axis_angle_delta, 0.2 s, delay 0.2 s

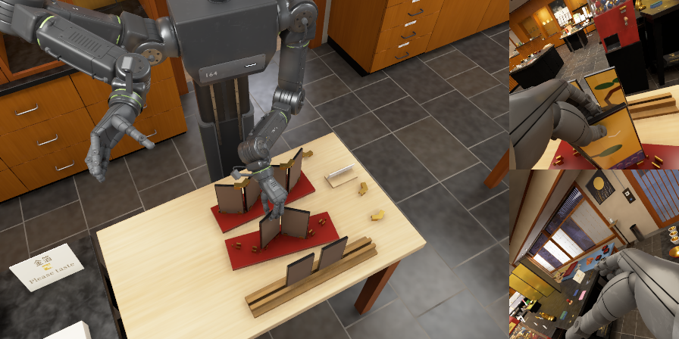R 529 -299 1468, 96 27 -12, 26 -96 -6, 81, tips 13 -10 103, 18 89 104, 3 90 105, -11 90 102, -24 88 86. L 451 -1 974, 28 -19 -94, -85 -51 -15, 4, tips 13 -30 104, 20 -46 105, 6 -46 105, -9 -35 47, -18 -35 43. Base. Camera 1019 -194 2011, -58 15 -80, 30 95 -4

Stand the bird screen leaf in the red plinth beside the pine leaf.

right position: 0.0 0.0 0.0
left position: 0.0 0.1 -0.9; gripper: 0.0; thumb: 0.1 -1.0 -0.3; index: -0.1 0.4 -0.2; middle: -0.1 0.4 -0.2; ring: 0.0 0.0 0.0; little: 0.0 0.0 0.0
base: 0.0 0.0 0.0
